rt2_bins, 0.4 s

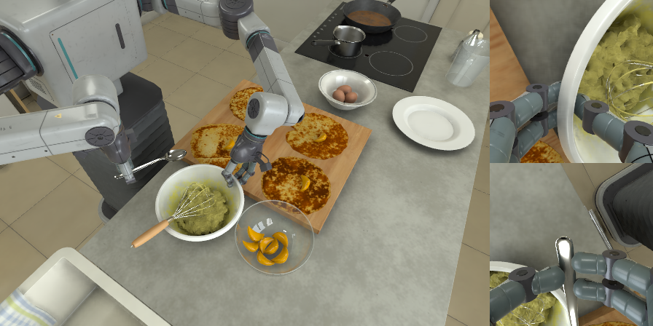R 402 -233 154, -5 -2 -100, -88 47 3, 5, tips 0 -14 129, 12 8 131, -12 9 131. L 606 -70 75, -16 -39 -91, -34 -84 42, 0, tips 0 7 146, 12 -9 146, -12 -9 146. Camera 883 -449 761, -33 52 -79, 84 54 0

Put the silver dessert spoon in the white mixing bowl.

0 138 146 127 124 131 74 255 128 128 128 128 128 128 128 128 128 128 128 128 128 128 128 255 128 128 128 128 128 128 128 128 128
